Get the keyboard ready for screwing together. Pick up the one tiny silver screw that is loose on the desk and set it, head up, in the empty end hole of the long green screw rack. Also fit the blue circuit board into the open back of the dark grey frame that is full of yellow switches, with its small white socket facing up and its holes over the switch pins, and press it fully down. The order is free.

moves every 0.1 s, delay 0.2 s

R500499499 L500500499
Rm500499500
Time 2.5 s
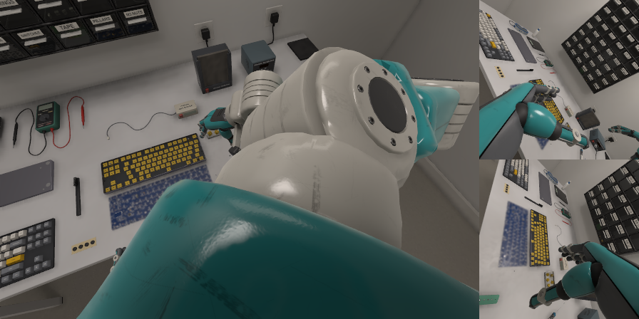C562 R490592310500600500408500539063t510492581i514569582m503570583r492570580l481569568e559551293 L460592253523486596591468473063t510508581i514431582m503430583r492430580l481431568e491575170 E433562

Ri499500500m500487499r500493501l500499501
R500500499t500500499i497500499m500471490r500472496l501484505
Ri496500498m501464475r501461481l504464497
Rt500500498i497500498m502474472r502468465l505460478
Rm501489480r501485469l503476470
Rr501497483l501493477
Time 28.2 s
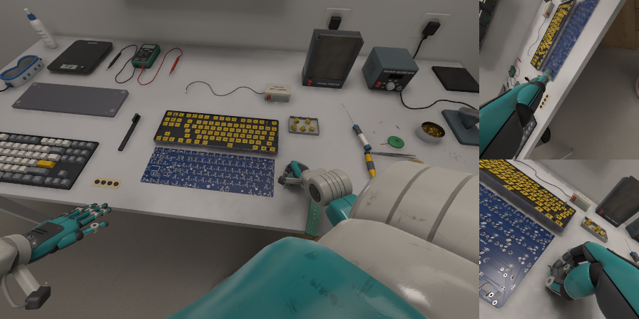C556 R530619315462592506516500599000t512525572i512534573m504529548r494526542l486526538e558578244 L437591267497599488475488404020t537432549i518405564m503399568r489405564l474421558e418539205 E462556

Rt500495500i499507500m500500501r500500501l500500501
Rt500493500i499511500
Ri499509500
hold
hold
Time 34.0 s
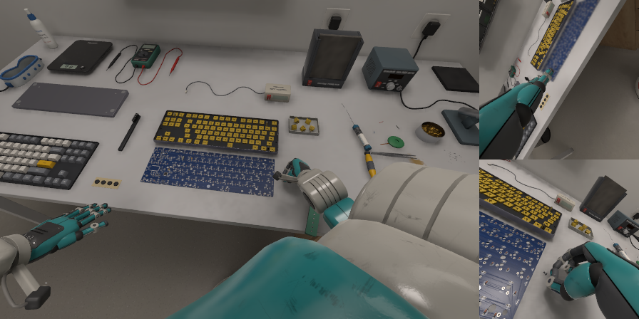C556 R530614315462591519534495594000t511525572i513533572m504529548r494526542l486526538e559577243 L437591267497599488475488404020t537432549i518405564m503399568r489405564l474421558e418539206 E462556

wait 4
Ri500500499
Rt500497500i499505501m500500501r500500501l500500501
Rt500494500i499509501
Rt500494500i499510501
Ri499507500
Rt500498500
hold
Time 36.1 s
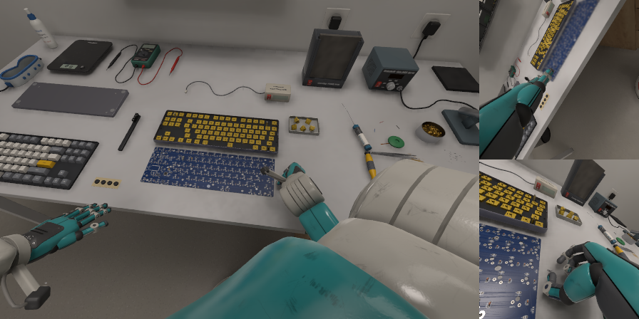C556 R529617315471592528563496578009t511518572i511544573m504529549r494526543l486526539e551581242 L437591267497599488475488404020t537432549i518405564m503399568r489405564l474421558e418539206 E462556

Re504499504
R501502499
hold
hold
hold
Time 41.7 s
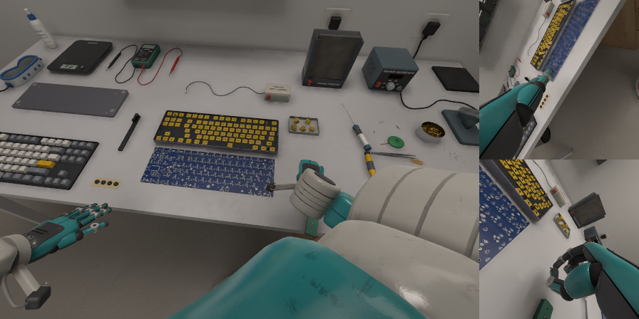C556 R538607308513598512524485596000t511525572i512534573m505529548r494527542l486526538e570570251 L437591267497599488475488404020t537432549i518405564m503399568r489405564l474421558e418539205 E462556

R509499492496488486500
R510500492496488486500
R510500492497489486500
R509500492497489486500
R509500491496489486500
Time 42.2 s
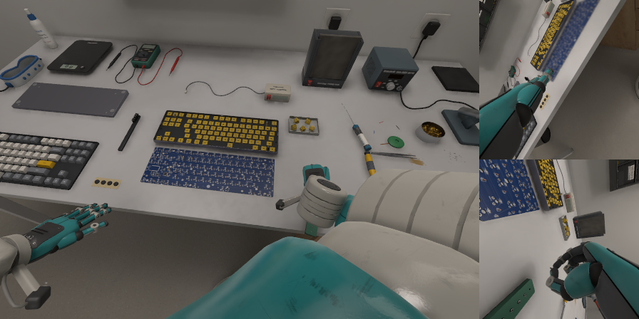C556 R543607304536593511500489599000t511525572i512534573m505529548r494527542l486526538e575565252 L437591267497599488475488404020t537432549i518405564m503399568r489405564l474421558e418539206 E462556

R509500491496489486500
R508500492497489487500
R505501495498493492500e504494507
R503500498
hold
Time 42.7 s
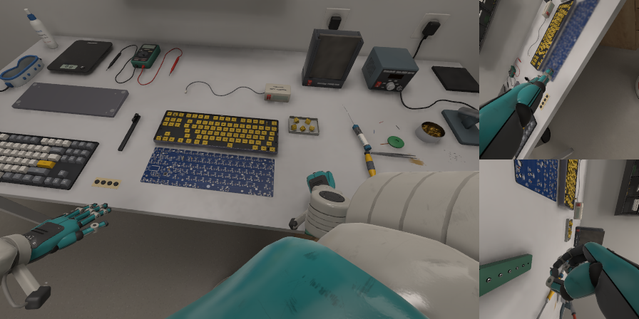C556 R548607300556581515478498597000t511525572i512534573m505529548r494527542l486526538e578560254 L437591267497599488475488404020t537432549i518405564m503399568r489405564l474421558e418539206 E462556

R500499499500500500500
hold
hold
hold
R498507498
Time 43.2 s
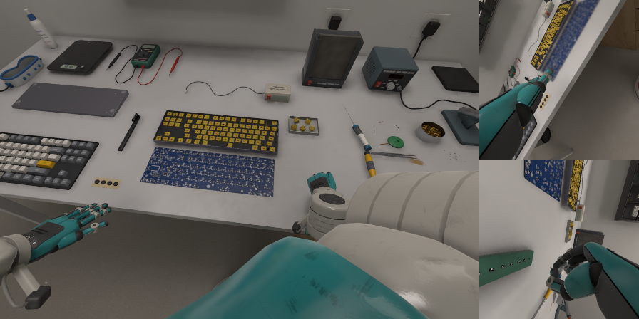C556 R549607300558580515475499597000t511525572i512534573m505529548r494527542l486526538e579559255 L437591267497599488475488404020t537432549i518405564m503399568r489405564l474421558e418539206 E462556

R496513496
R496514496
R497512497
R499509500
R501506501
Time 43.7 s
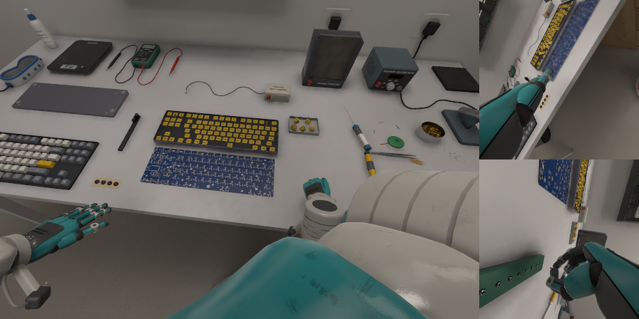C556 R547612299558580515475499597000t511525572i512534573m505529548r494527542l486526538e577562255 L437591267497599488475488404020t537432549i518405564m503399568r489405564l474421558e418539206 E462556

R502503501
hold
hold
hold
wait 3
R501501499
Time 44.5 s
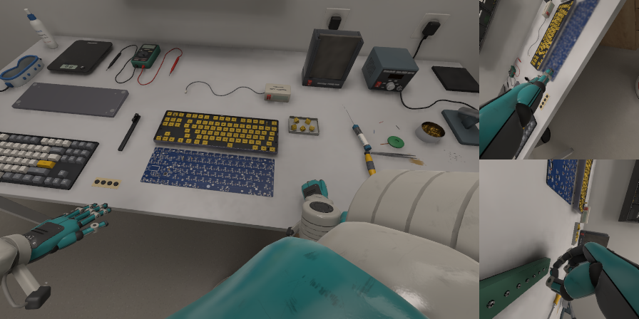C556 R547614299558580515475499597000t511525572i512534573m505529548r494527542l486526538e576563254 L437591267497599488475488404020t537432549i518405564m503399568r489405564l474421558e418539206 E462556

R502503500
R502503500
R502502500
hold
R501501500
hold
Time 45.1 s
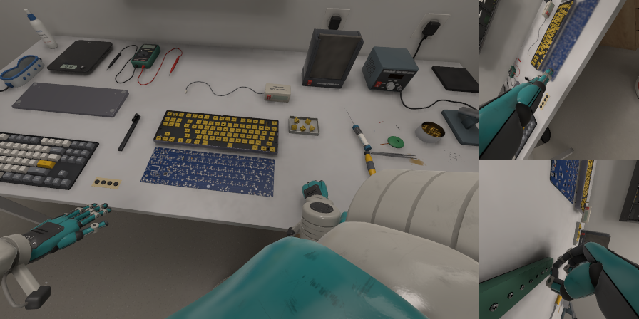C556 R548615300558580515475499597000t511525572i512534573m505529548r494527542l486526538e576563254 L437591267497599488475488404020t537432549i518405564m503399568r489405564l474421558e418539206 E462556

hold
hold
hold
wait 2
R501500500
R502500500
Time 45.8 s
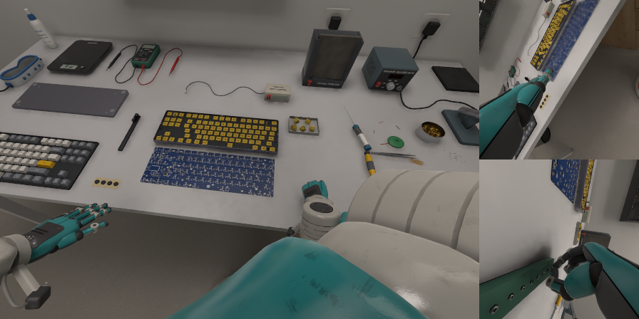C556 R548616300558580515475499597000t511525572i512534573m505529548r494527542l486526538e575564254 L437591267497599488475488404020t537432549i518405564m503399568r489405564l474421558e418539206 E462556

R502500500
R502500500
R501500501
hold
hold
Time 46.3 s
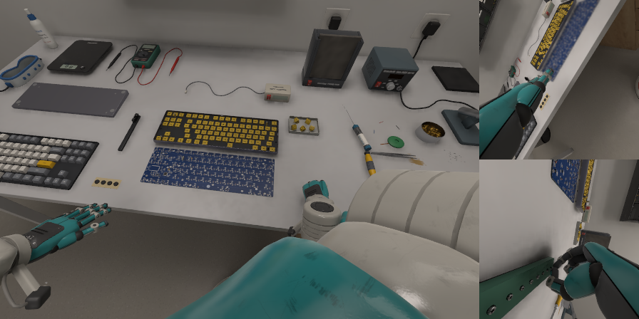C556 R549616300558580515475499597000t511525572i512534573m505529548r494527542l486526538e576563255 L437591267497599488475488404020t537432549i518405564m503399568r489405564l474421558e418539206 E462556

Ri500498499
hold
hold
R501500499
Ri500499499
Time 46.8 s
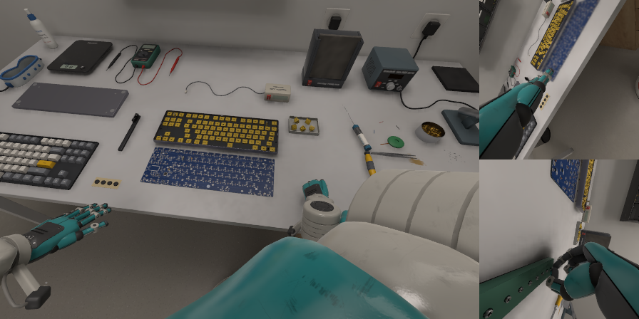C556 R549616300558580515475499597000t511525572i512534573m505529548r494527542l486526538e576563255 L437591267497599488475488404020t537432549i518405564m503399568r489405564l474421558e418539206 E462556

R501501499
hold
hold
hold
hold
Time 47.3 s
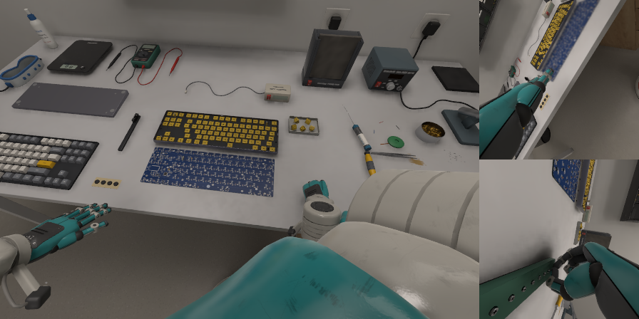C556 R549616300558580515475499597000t511525572i512534573m505529548r494527542l486526538e576563255 L437591267497599488475488404020t537432549i518405564m503399568r489405564l474421558e418539206 E462556

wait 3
Rt500498500i500504500m500500501r500500501
Rt500495500i499508500l500500501
Rt500494500i499508500
Rt500496500
hold
hold
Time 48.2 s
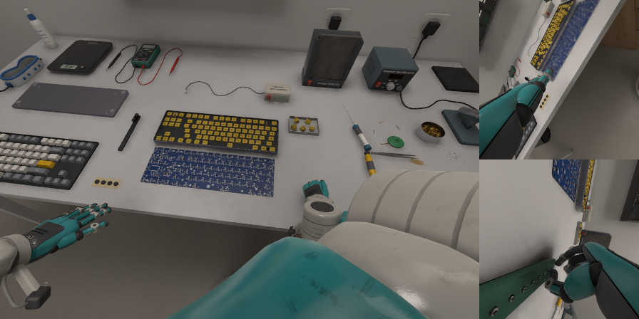C556 R549616300558580515475499597003t511521572i512540573m505529548r494527543l486526539e576563255 L437591267497599488475488404020t537432549i518405564m503399568r489405564l474421558e418539206 E462556

hold
R500499499
R500497499
R501493500
R501489500
R500488499
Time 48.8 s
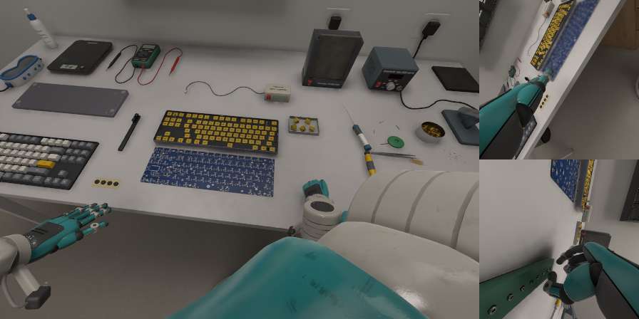C556 R549615300558580515475499597006t511519572i511542573m505529548r494527543l486526539e576563255 L437591267497599488475488404020t537432549i518405564m503399568r489405564l474421558e418539206 E462556

R500488499
R501489499
R501491499
R501494499
hold
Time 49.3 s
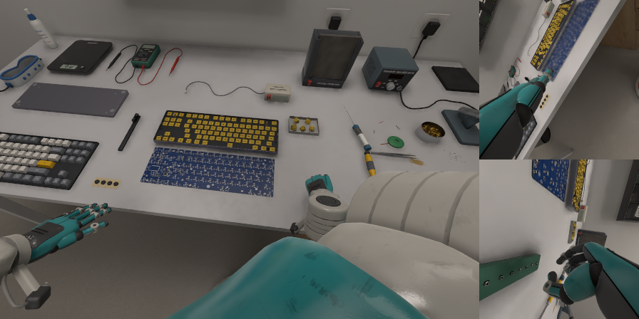C556 R549610300558580515475499597006t511519572i511542573m505529549r494527543l486526539e577561255 L437591267497599488475488404020t537432549i518405564m503399568r489405564l474421558e418539206 E462556

hold
R500500500
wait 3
Rt500500501i500501502m499500501
Rt500495505i500507507m499501508
Rt500486510i501517510m499506522
Rt500479508i503521507m500525530
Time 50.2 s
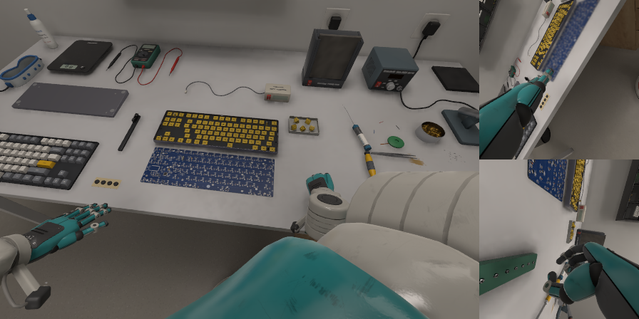C556 R549609300558580515475499597007t511519573i511543574m504529549r494527543l486526539e578560255 L437591267497599488475488404020t537432549i518405564m503399568r489405564l474421558e418539206 E462556

Rt499479503i503517502m500534524
Ri503509499m501531510
Ri502504499m501520502
hold
hold
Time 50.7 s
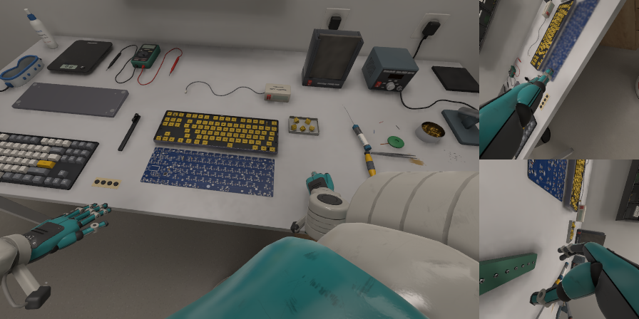C556 R549609300558580515475499597062t511494581i515568582m504563582r494527543l486526539e578560255 L437591267497599488475488404020t537432549i518405564m503399568r489405564l474421558e418539206 E462556

hold
R504499497500496493500
R508497494500492485500t500501501i500499501m500499500e502497507
R511495490499488476500e502497508
R512493488499485469500t500502501i500497501m500497500e501498507
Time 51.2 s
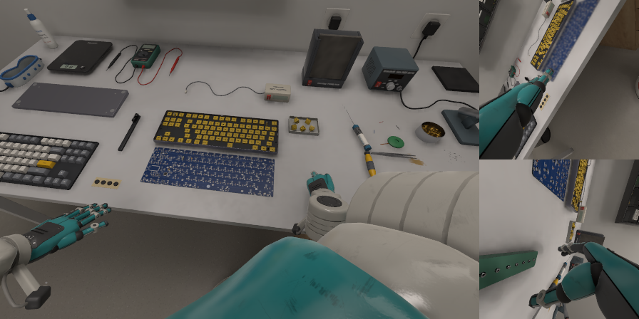C556 R550608300563576518472501596063t510493581i516569582m504570583r494527543l486526539e578560255 L437591267497599488475488404020t537432549i518405564m503399568r489405564l474421558e418539206 E462556

R510489487500484465500
R507486488501484465500t500503500i500498500m500497500
R501484489501487466500t500502500i500502499m500499500
R495483491502490467500e491515490
R488483494502495472500t500502500i500501499m500498500e485521481
